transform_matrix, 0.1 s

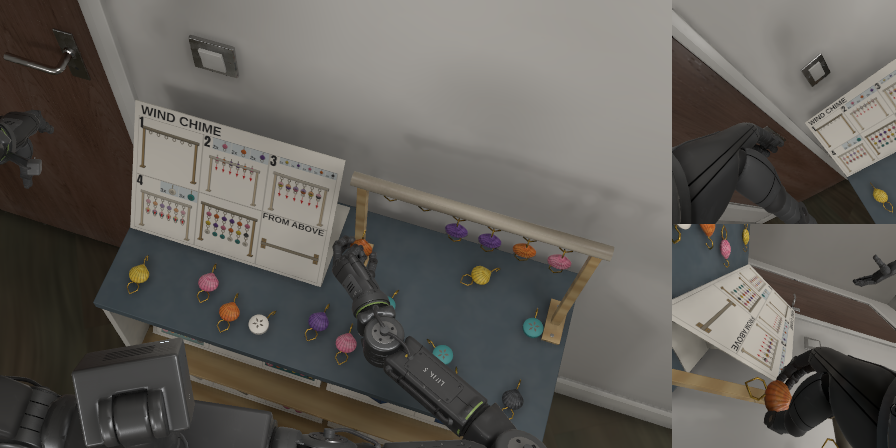R 512 -205 975, 91 -17 -38, 29 92 27, 33, tips 12 16 104, 20 63 105, 6 62 105, -9 36 47, -18 35 42. L 478 309 1237, 0 0 -100, -100 0 0, 81, tips 13 10 103, 18 -89 104, 3 -90 105, -11 -90 102, -24 -88 86. Base. Camera -169 -264 2455, 44 7 -90, 15 -99 0
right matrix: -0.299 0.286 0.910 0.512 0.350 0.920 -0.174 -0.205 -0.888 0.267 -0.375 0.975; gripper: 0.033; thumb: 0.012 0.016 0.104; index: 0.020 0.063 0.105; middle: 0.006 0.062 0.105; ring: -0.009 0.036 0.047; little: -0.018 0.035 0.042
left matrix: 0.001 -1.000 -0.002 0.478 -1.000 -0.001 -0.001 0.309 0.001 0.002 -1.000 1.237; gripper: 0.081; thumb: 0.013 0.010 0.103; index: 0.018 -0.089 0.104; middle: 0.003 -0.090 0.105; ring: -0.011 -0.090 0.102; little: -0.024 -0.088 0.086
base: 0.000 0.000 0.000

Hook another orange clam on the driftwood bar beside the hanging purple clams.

right matrix: -0.129 0.224 0.966 0.517 0.296 0.939 -0.178 -0.263 -0.946 0.263 -0.187 1.010; gripper: 0.019; thumb: 0.014 0.031 0.101; index: 0.019 0.055 0.104; middle: 0.005 0.055 0.103
left matrix: 0.001 -1.000 -0.002 0.478 -1.000 -0.001 0.000 0.308 0.000 0.002 -1.000 1.237
